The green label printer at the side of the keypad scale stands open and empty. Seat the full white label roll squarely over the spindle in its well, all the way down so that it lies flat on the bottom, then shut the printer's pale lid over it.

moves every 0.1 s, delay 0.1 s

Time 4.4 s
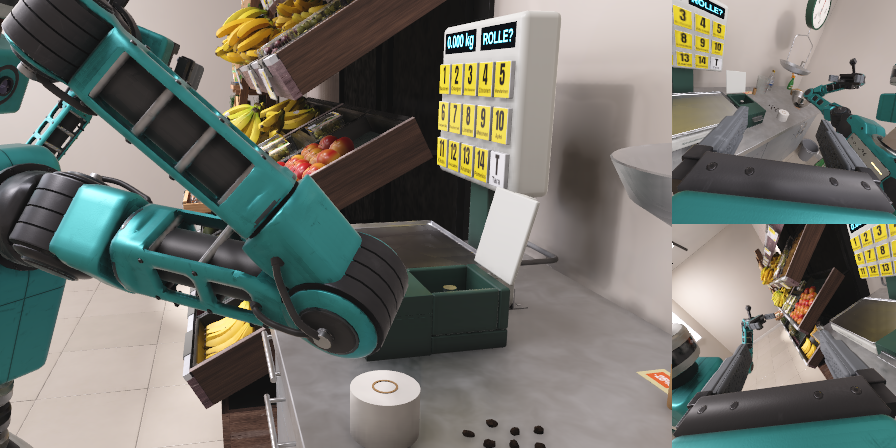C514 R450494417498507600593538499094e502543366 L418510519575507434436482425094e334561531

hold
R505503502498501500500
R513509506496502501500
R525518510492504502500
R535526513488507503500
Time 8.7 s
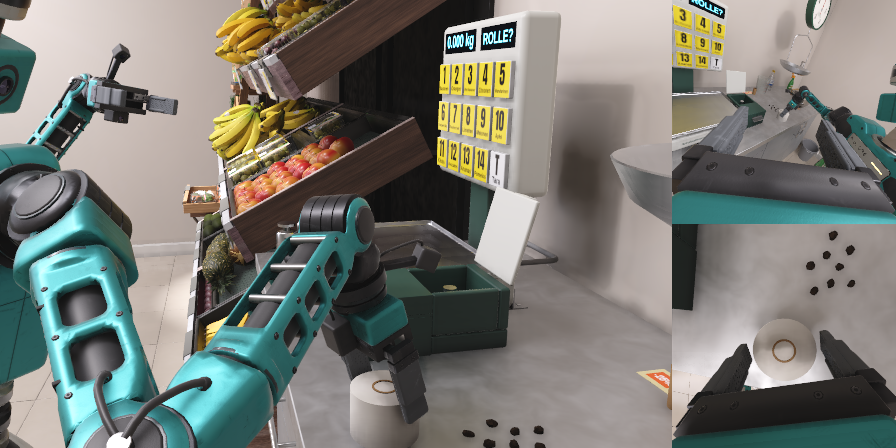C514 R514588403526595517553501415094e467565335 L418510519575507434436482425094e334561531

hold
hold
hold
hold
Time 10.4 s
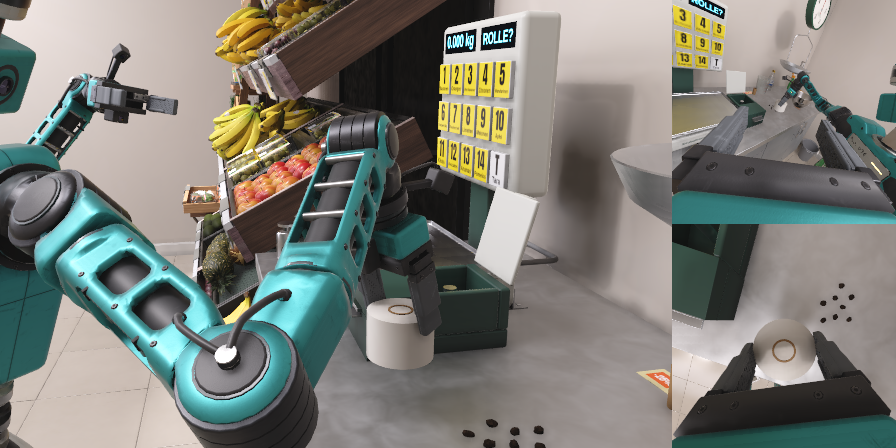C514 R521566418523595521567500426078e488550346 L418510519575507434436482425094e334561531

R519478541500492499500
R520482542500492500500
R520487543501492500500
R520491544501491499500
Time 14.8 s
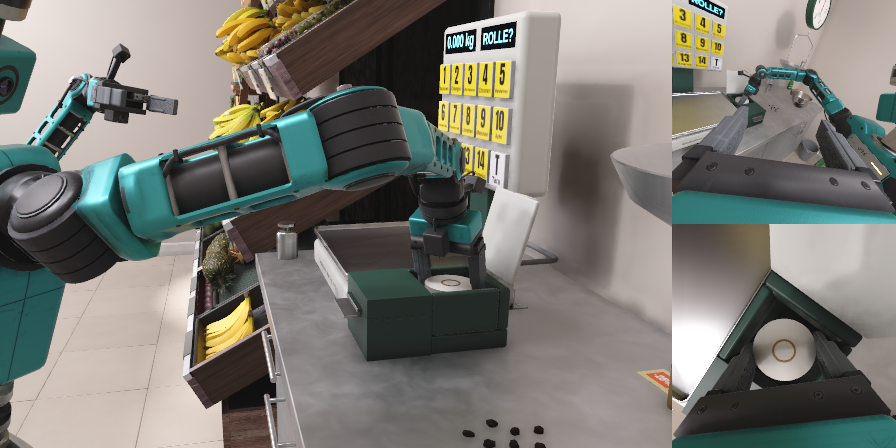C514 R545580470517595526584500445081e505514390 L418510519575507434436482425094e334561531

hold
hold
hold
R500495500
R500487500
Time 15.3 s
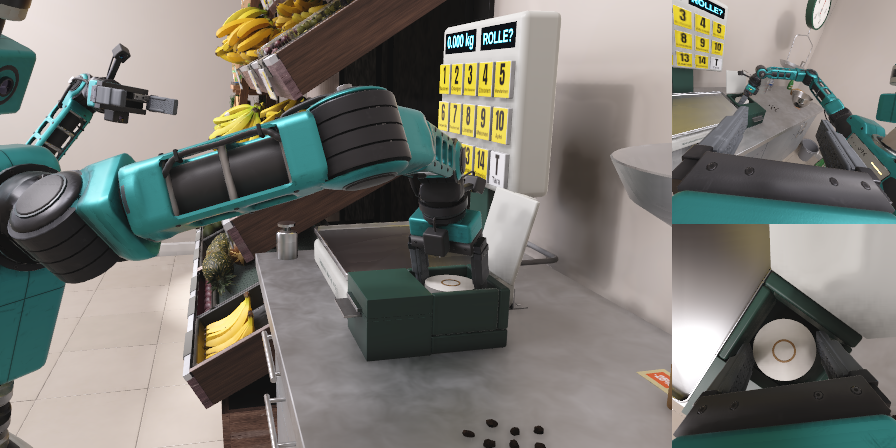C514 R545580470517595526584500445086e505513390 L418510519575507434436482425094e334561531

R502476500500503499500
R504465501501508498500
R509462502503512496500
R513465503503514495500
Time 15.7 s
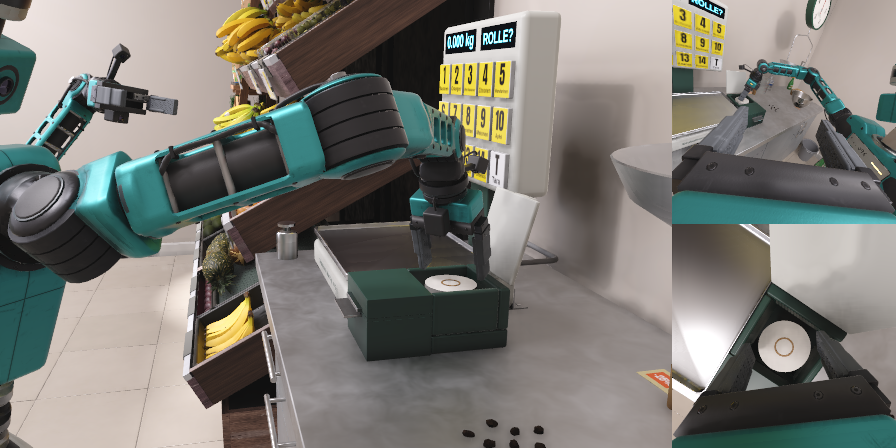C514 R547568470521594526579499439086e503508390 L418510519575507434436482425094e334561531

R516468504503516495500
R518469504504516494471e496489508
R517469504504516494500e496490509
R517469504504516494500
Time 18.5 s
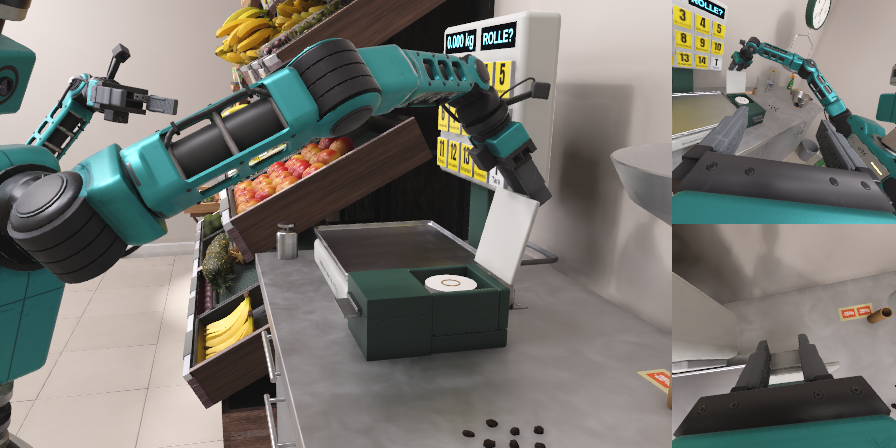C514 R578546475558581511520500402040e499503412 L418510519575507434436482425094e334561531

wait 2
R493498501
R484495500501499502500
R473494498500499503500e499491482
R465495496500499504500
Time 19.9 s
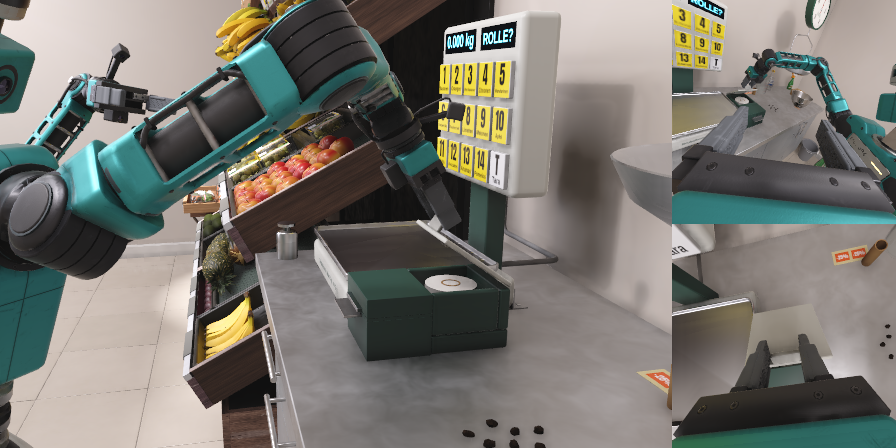C514 R539556468549587510519500402040e497496392 L418510519575507434436482425094e334561531

R485529499500499503500
R490523500500499503500
R494518501500499503500
R496515501
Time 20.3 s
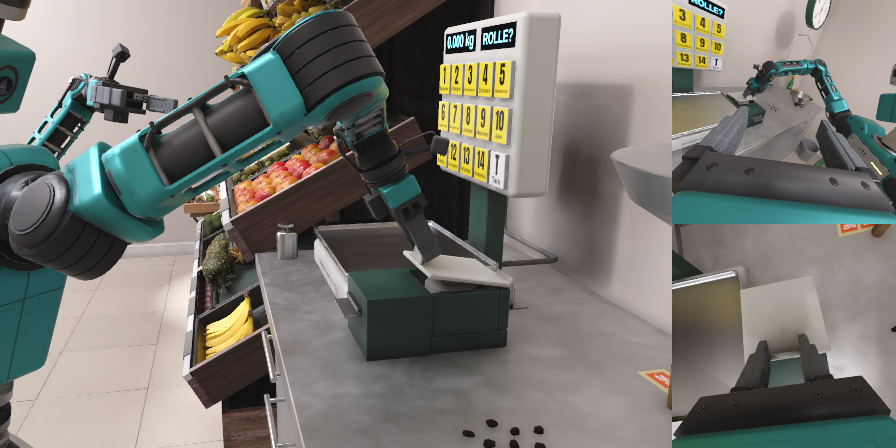C514 R534567467545589509519500402040e498498392 L418510519575507434436482425094e334561531

R497513501
R498511502
R499510502
R499512502
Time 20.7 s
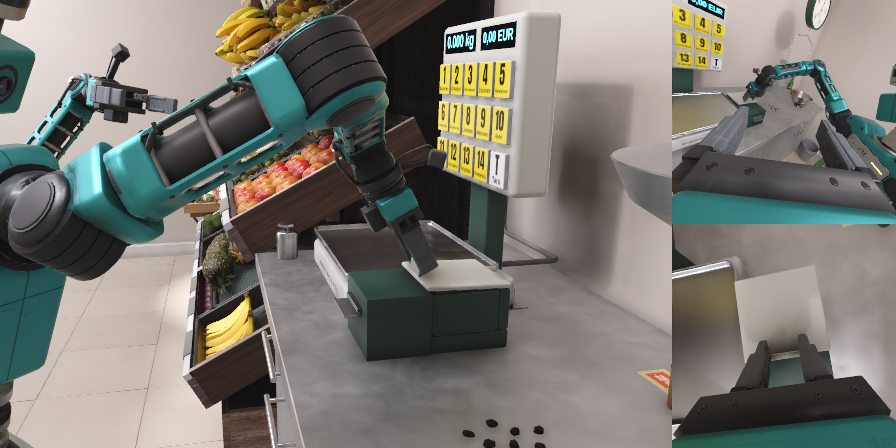C514 R534571467546588509520500402040e499499393 L418510519575507434436483425094e334561531

R500506502
R500503502
hold
R500502502
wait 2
R500500501500500500500
hold
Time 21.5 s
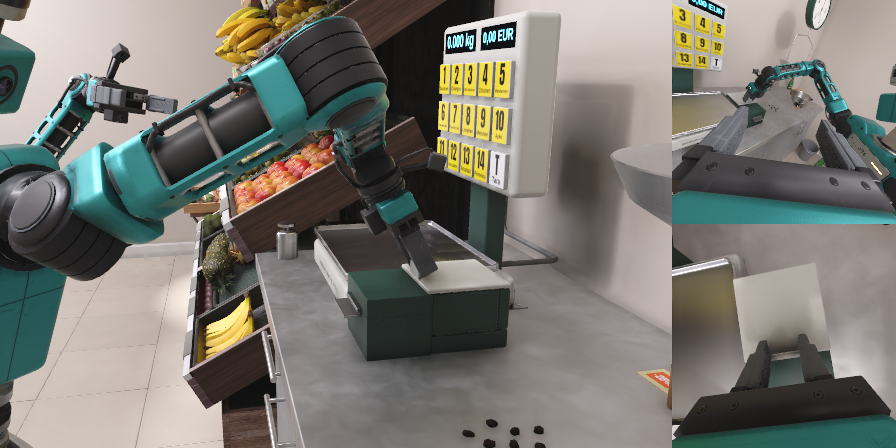C514 R534571467545589509520500402040e499499393 L418510519575507434436482425094e334561531

hold
hold
R500500500
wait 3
R500500500500500500512
hold
hold
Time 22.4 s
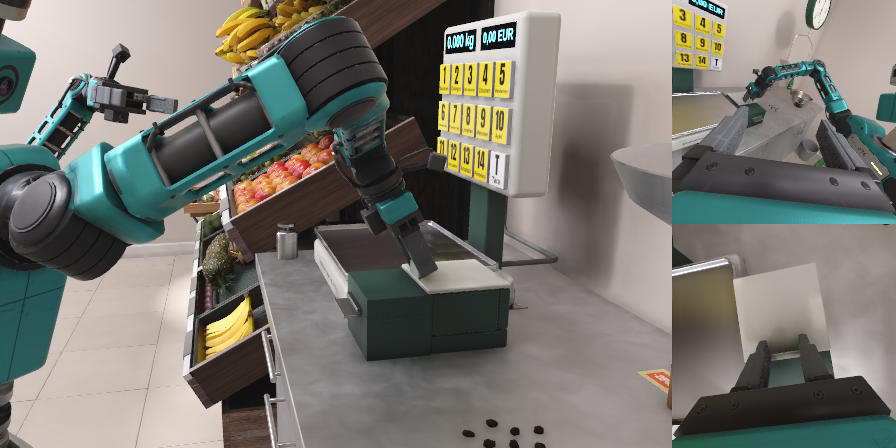C514 R534571467545589509520500402050e499499393 L418510519575507434436482425094e334561531

hold
R500498500
R500492501500499501500
R499483501500499501540
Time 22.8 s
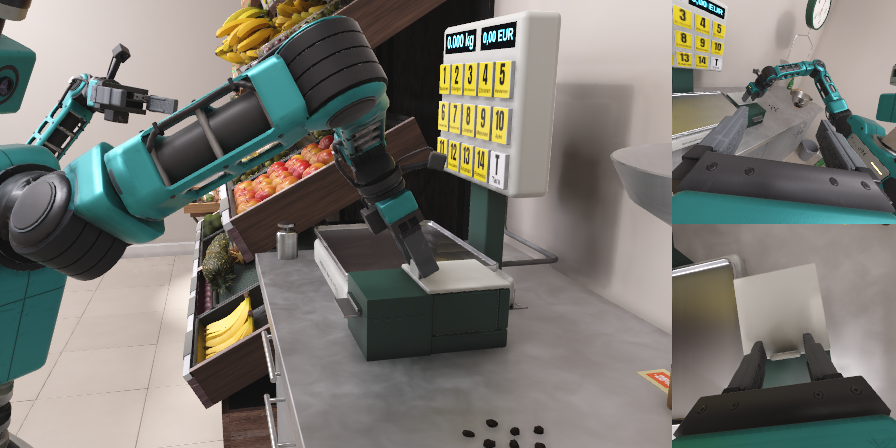C514 R534569467545589509520500402052e499499392 L418510519575507434436482425094e334561531

R497471498501500501540
R492462495500500500540
R483460488500500500540
R475464482500500500532
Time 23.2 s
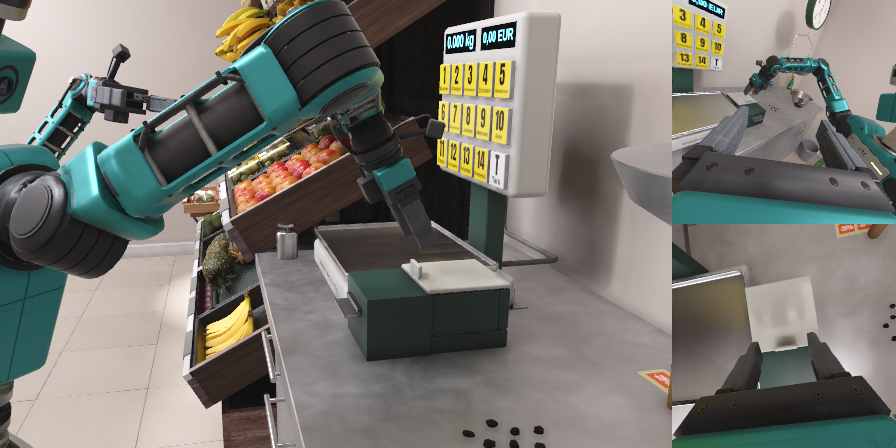C514 R530554465544589510521501402072e495494387 L418510519575507434436482425094e334561531

R472469479
R474474481e493498479
R480482486
R488489491
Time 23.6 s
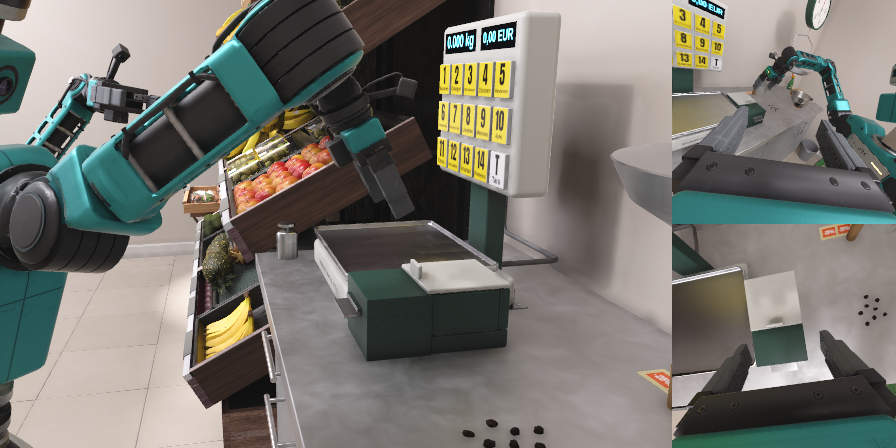C514 R519543457545589510521501402094e492493378 L418510519575507434436482425094e334561531

R494494495
hold
hold
hold
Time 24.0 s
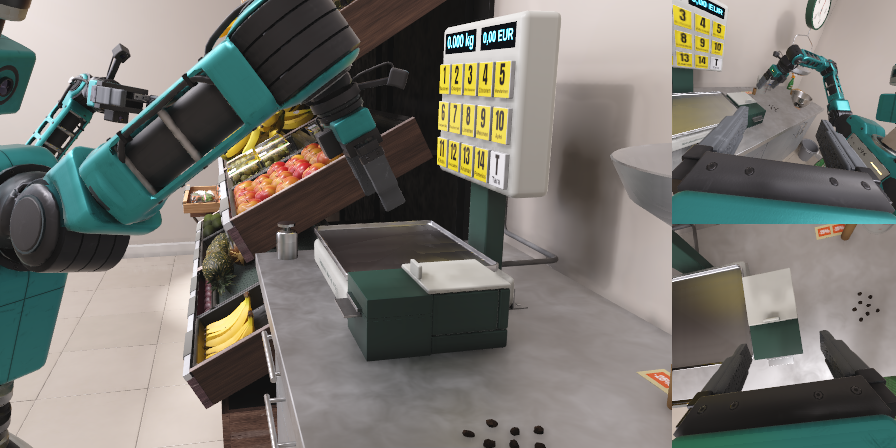C514 R517541455544589510521501402094e492493376 L418510519575507434436482425094e334561531

hold
hold
hold
hold
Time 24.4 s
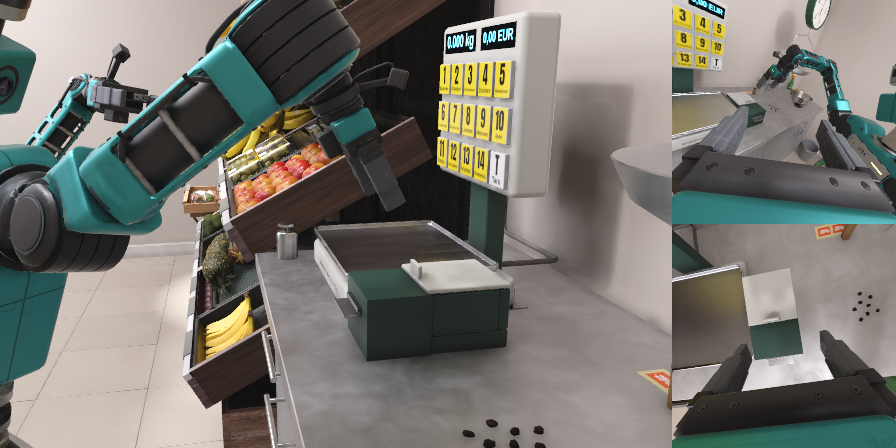C514 R517541456544589510521501402094e492492376 L418510519575507434436482425094e334561531

hold
hold
hold
hold
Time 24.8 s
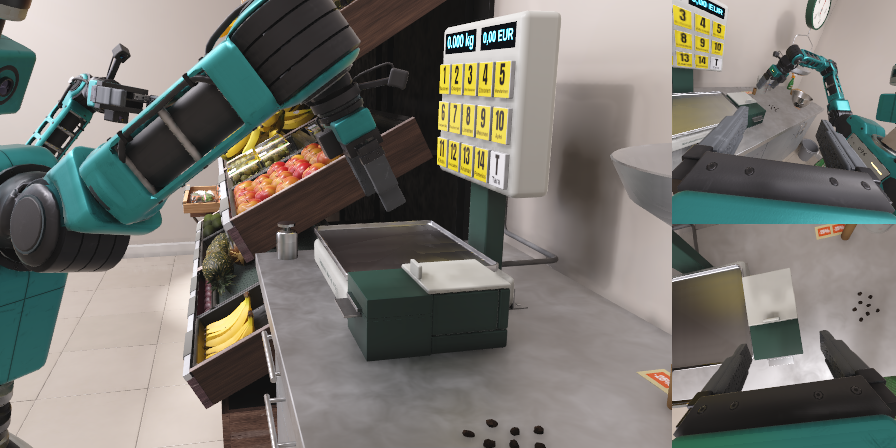C514 R517541456544589510521501402094e492492376 L418510519575507434436482425094e334561531

done
